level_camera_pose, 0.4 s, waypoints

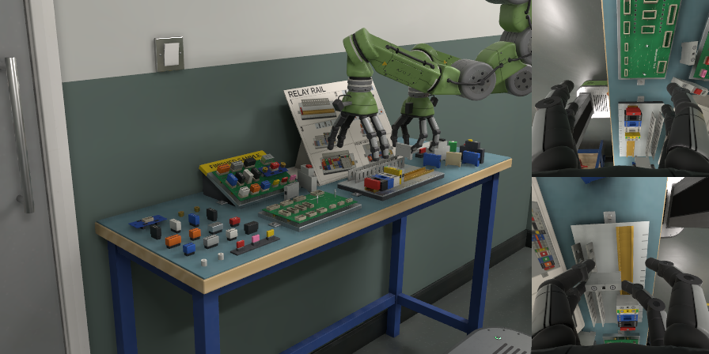R 442 442 1759, 0 100 1, 67 0 -75, 71, tips 18 -43 147, 18 43 147, -18 7 146, -18 -59 146. L 227 382 1484, 0 100 0, -66 0 75, 126, tips 18 74 147, 18 -74 147, -18 -74 147, -18 74 147. Base. Camera 545, 0 29 96, 100 1 0
R611611690500600501567500425071t500500500i500500500m500500500r500500500 L557596621500600500434500575126t500500500i500500500m500500500r500500500 B500500500

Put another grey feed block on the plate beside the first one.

R603618671500600500568500426071i500501500m500491496r500511501
